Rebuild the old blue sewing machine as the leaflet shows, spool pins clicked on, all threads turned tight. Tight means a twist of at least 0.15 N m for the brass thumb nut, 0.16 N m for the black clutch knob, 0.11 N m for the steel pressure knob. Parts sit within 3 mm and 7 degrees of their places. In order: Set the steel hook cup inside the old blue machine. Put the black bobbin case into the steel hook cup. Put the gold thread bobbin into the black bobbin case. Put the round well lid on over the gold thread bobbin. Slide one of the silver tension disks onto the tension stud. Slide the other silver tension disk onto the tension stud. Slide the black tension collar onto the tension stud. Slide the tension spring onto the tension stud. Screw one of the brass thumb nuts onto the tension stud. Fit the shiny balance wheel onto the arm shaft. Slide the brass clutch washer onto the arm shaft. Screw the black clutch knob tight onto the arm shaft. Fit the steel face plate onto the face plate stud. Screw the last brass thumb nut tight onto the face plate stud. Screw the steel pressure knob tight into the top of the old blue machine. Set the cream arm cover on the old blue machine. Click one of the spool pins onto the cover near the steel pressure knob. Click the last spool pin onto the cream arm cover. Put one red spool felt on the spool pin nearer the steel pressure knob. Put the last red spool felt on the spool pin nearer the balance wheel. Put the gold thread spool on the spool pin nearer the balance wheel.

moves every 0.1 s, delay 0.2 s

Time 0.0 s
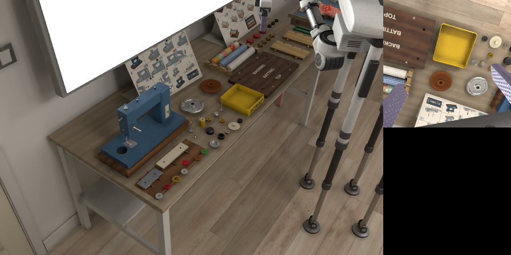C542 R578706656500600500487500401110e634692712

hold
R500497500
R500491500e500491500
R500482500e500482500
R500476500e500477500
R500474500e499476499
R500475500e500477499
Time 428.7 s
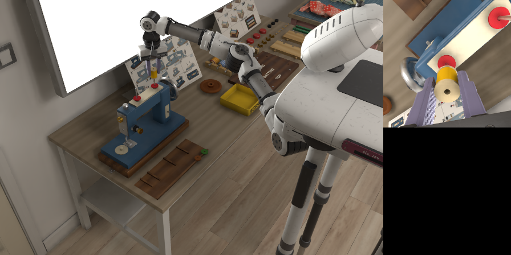C542 R459732595499600500408499461028e543694566

R500515500
R500511500
hold
hold
hold
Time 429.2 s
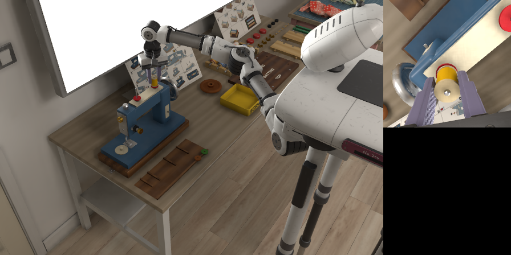C542 R459742596499600500408499461028e545698568

R500501500500500500532
hold
hold
hold
hold
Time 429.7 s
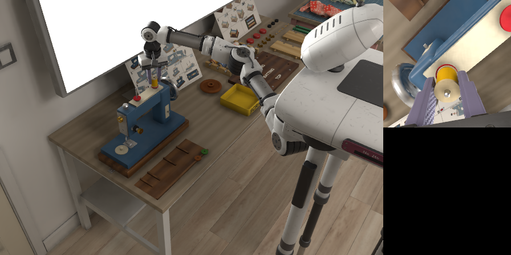C542 R459742596499600500408499461033e545698569

hold
hold
hold
hold
R500486500
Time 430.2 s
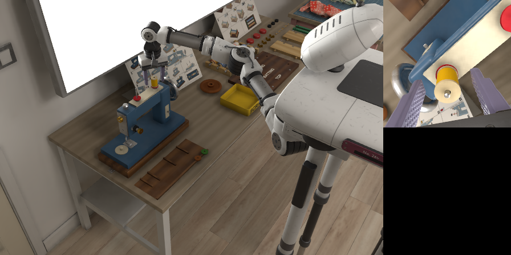C542 R459742596499600500408499461060e545698569

R500473500
R500467500
R501469499
R505471495e501483494
R511473491e510482498
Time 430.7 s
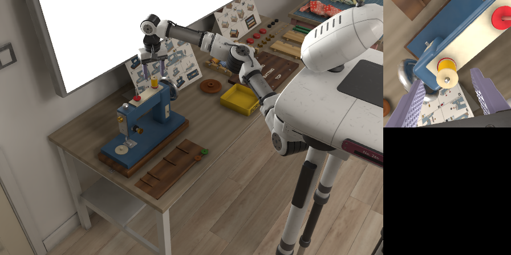C542 R459733596499600500408498461060e543695567

R514474488
R515475487
R515476487
R514477488
R509486492
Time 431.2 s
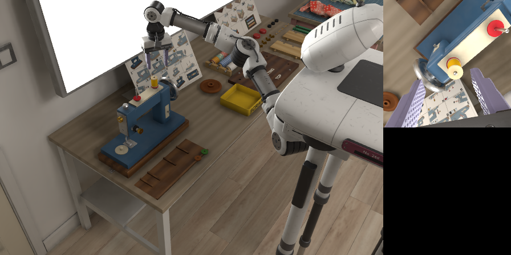C542 R465718591499600500408499460060e548687566

hold
R500501500
R500501500
hold
hold
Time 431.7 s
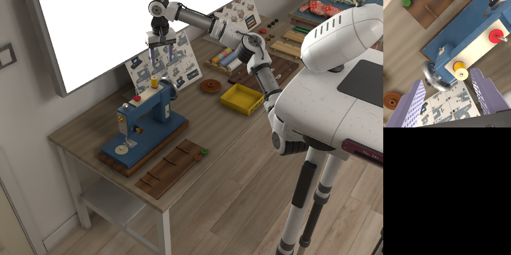C542 R469712587499600500408499460060e552684566

hold
hold
hold
hold
hold
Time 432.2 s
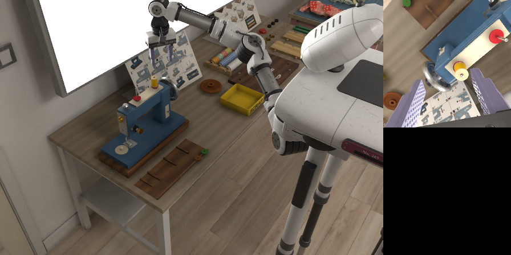C542 R469712587499600500408499460060e552684566

hold
hold
hold
hold
hold
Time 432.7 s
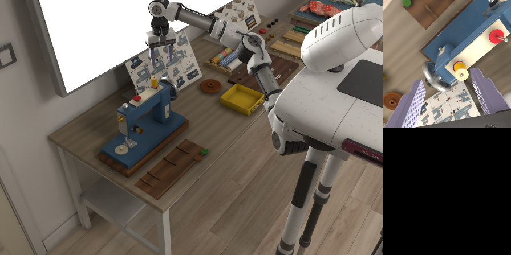C542 R469712587499600500408499460060e552684566

hold
hold
hold
hold
hold
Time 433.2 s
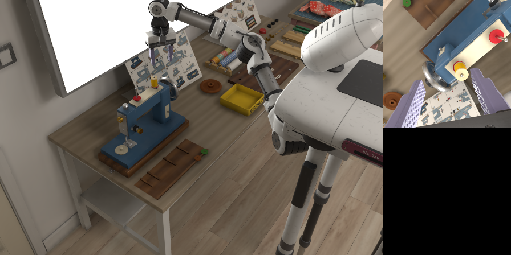C542 R469712587499600500408499460060e552684566

hold
hold
hold
hold
hold
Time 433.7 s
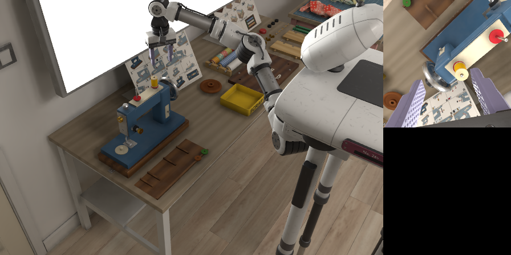C542 R469712587499600500408499460060e552684566

hold
hold
hold
hold
hold
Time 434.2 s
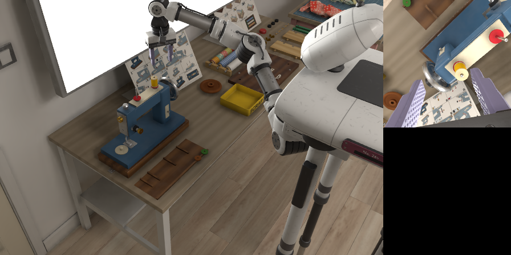C542 R469712587499600500408499460060e552684566

done
